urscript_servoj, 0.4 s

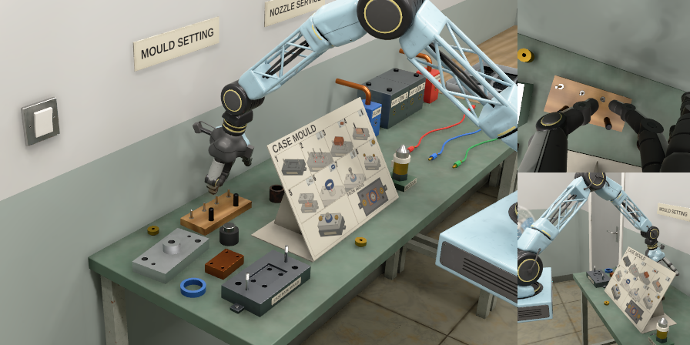R joints -35 44 -17 91 16 30 76, 814 302 85, 29 5 -96, 42 -90 8, 16, tips 0 -21 176, 30 125 157, 0 19 178, -30 125 157. Torso joints 527. Base. Camera -574 1440 1023, 66 -61 -45, -67 -74 2
servoj([-0.6051, 0.7738, -0.2953, 1.5933, 0.2724, 0.5195, 1.3279])
rq_move(228)
set_thumb([0.000, -0.021, 0.176])
set_index([0.030, 0.125, 0.157])
set_middle([0.000, 0.019, 0.178])
set_ring([-0.030, 0.125, 0.157])
set_torso([0.527])
set_base([0.000, 0.000, 0.0000])

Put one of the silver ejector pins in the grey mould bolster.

servoj([-0.6040, 0.7766, -0.2937, 1.5986, 0.2738, 0.5047, 1.3259])
set_index([0.030, 0.124, 0.157])
set_ring([-0.030, 0.124, 0.157])
set_base([0.000, 0.000, -0.0001])
